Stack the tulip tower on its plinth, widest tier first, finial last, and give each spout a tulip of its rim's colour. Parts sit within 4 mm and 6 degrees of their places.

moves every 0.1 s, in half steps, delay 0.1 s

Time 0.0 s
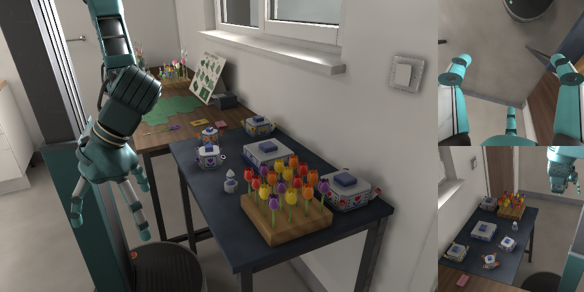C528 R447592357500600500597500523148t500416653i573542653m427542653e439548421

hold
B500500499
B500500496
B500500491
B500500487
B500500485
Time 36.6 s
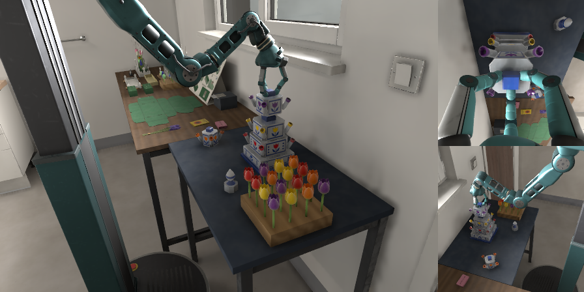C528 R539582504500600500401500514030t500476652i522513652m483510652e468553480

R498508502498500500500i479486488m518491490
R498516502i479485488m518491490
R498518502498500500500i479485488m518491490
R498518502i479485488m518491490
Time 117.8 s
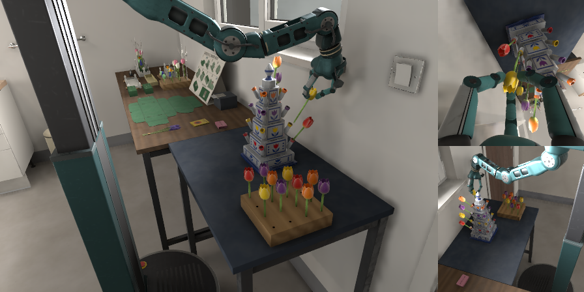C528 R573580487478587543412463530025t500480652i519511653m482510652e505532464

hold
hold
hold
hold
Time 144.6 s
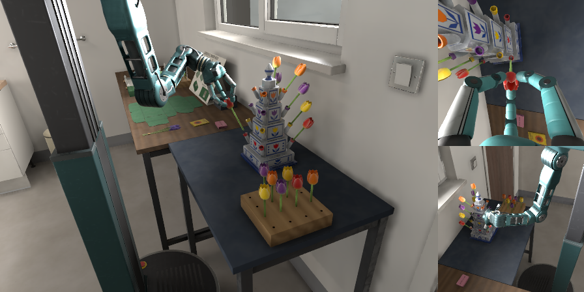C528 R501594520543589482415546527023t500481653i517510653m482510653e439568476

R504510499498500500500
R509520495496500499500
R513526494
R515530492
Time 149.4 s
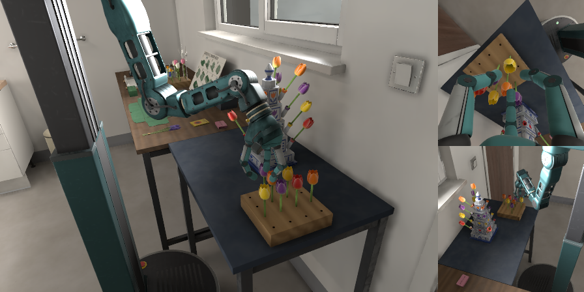C528 R522609408500600500434500575039t500472653i524514653m476514652e453567449

R500500498
hold
hold
R500512500
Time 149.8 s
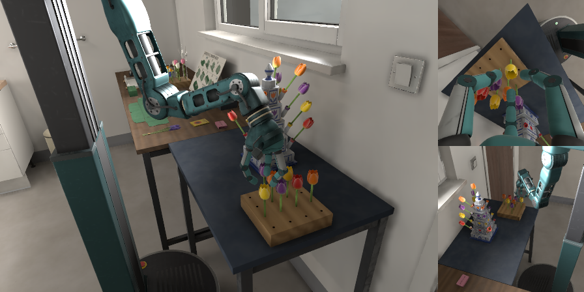C528 R522610407500600500434500575039t500472653i524514653m476514652e453567449

R500524500
R498532502
R500532502t500504499i496498499m502499500
R500528500t500506499i495497499m504498500
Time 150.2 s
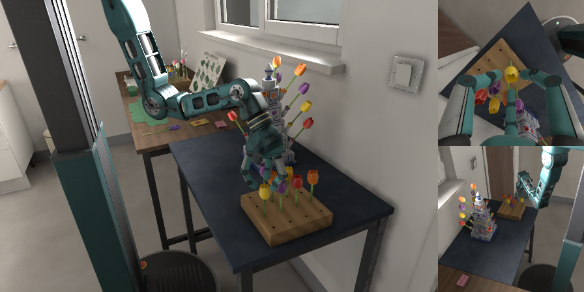C528 R522614407500600500434500575039t500472653i524514653m476514652e452568450

R500520500t500506500
R500512500t500505500i496498500m504498500
Rt500504500i496498500m504498500
Rt500505500i499499500m504498500
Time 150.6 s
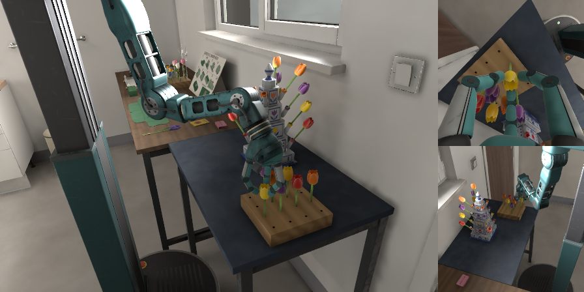C528 R522619407500600500434500575028t500478653i519511652m480512652e452568450

Rt500499500i501500500m504498500
R500498500t500502499i497498499m502499499
R500486500i496497498
R500468500
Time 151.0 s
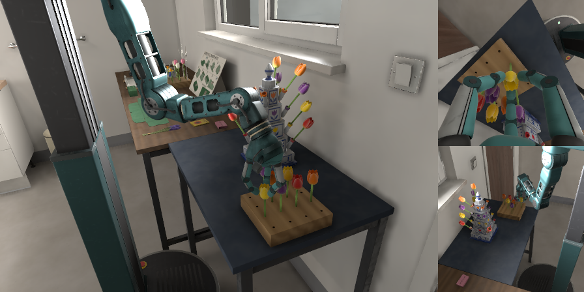C528 R522619407500600500434500575026t500479653i519511653m482510653e452568450

R500444500
R499426504i497498499
R494428523498498500500
R486442546494496501500
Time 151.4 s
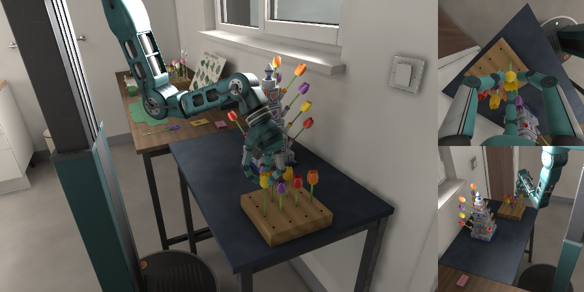C528 R522607408501600500434501575025t500480652i518510652m482511652e453567449

R475458575490494500500
R472470595486492498500
R470478605487490496500
R472480607487488496500
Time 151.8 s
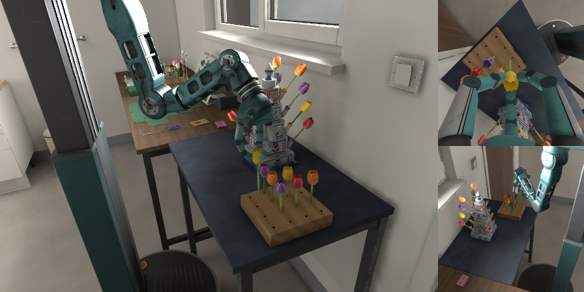C528 R517596425502600490430508571025t500480652i518510652m482511652e444570457

R476482606488488496500
R481482604489486494500
R483484605489486490500
R484484607489484490500
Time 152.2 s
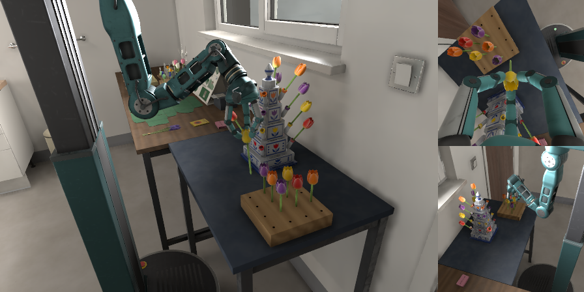C528 R512592445508598482425517564025t500480652i518510652m482511652e437570460

R484482609492484488500
R484480609492484488500
R486480607494484489500
R488478606496482489500
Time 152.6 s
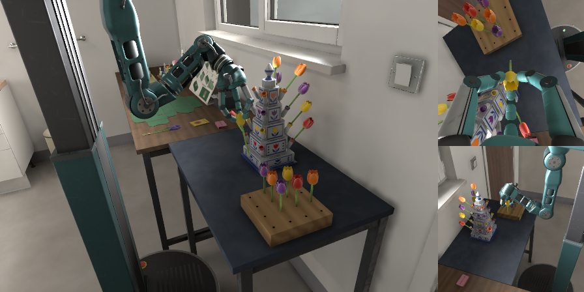C528 R509588468519595476420530553025t500480652i518510652m482511652e435570460

R486476605496482489500
R484474607496482489500
R484476607498482489500
R486478605500482490500
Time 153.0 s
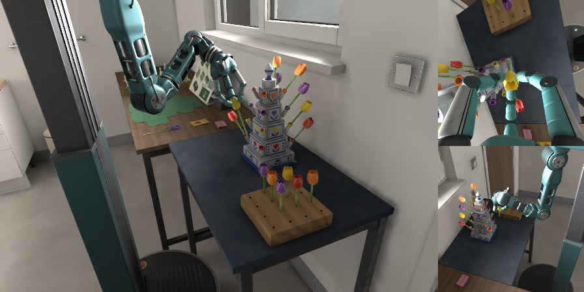C528 R506583491531592475417539540025t500480652i518510652m482511652e439570467

R487482599500482490500
R491488590501484492500
R497494566503488494500
R499500540502492498500
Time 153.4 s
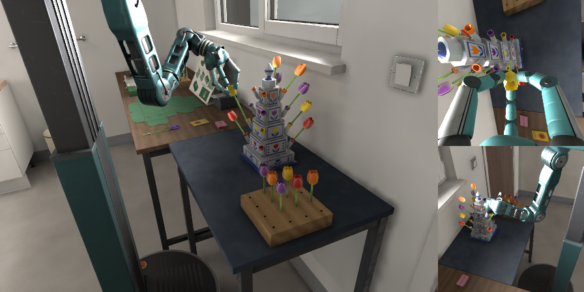C528 R504579513541589479416546529025t500480652i518510652m482511652e442568478

R499500518
hold
R500500498502500500500
hold
